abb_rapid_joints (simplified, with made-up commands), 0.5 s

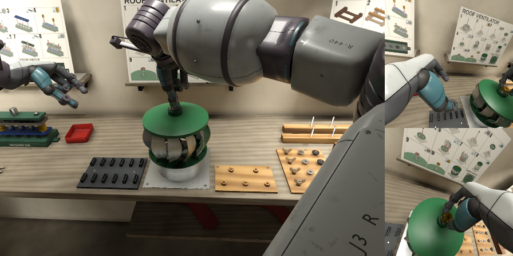R joints 147 26 -95 102 -105 81 -102, 763 60 247, 0 1 -100, 100 2 0, 4, tips 7 41 153, 37 74 156, 9 56 87. L joints 130 89 -78 132 73 -53 92, 651 318 268, 33 -63 -70, -90 -45 -2, 40, tips 21 -17 154, 21 -99 155, 9 -54 93. Torso joints 310. Base. Camera 196 -264 574, 75 36 -55, 41 -91 -3
T_ROB_R: MoveAbsJ [146.9,25.6,-94.9,102.4,-105.5,80.9,-102.0], v10, fine, tool0;
T_ROB_R: g_MoveTo 3.9;
T_ROB_R: Set_thumb [7.1,40.6,153.1];
T_ROB_R: Set_index [37.0,73.8,155.8];
T_ROB_R: Set_middle [8.6,56.0,86.8];
T_ROB_L: MoveAbsJ [130.5,89.3,-78.0,131.5,73.4,-53.1,92.1], v10, fine, tool0;
T_ROB_L: g_MoveTo 39.9;
T_ROB_L: Set_thumb [20.9,-16.6,153.7];
T_ROB_L: Set_index [21.1,-99.3,154.8];
T_ROB_L: Set_middle [8.7,-54.5,92.9];
Set_torso [309.7];
Set_base [0.0,0.0,0.0];

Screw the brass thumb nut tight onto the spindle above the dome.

T_ROB_R: MoveAbsJ [146.8,25.5,-95.0,102.4,-105.5,81.0,-102.0], v10, fine, tool0;
T_ROB_R: g_MoveTo 0.0;
T_ROB_R: Set_thumb [24.4,44.1,151.1];
T_ROB_R: Set_index [25.4,71.1,153.6];
T_ROB_R: Set_middle [8.6,55.9,86.9];
T_ROB_L: g_MoveTo 40.0;
T_ROB_L: Set_thumb [20.9,-16.7,153.7];
T_ROB_L: Set_index [20.9,-100.0,154.7];
T_ROB_L: Set_middle [8.8,-54.5,93.0];
Set_base [0.1,0.0,0.0];
